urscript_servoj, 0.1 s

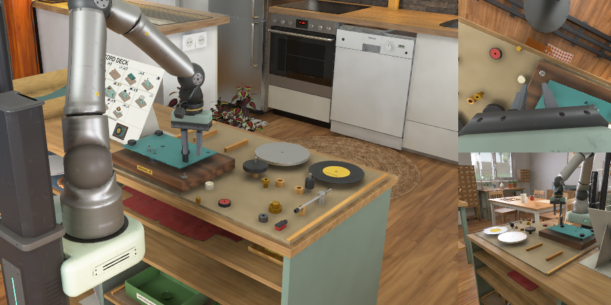R joints -53 22 -53 122 25 46 138, 442 59 136, 0 1 -100, -46 89 0, 30. Torso joints 508. Base. Camera -681 -1052 784, 70 60 -38, 66 -75 1
servoj([-0.9336, 0.3836, -0.9185, 2.1349, 0.4299, 0.8109, 2.4093])
rq_move(186)
set_torso([0.508])
set_base([0.000, 0.000, 0.0000])

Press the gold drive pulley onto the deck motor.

servoj([-0.8252, 0.3685, -0.8616, 2.2447, 0.4336, 0.7014, 2.1660])
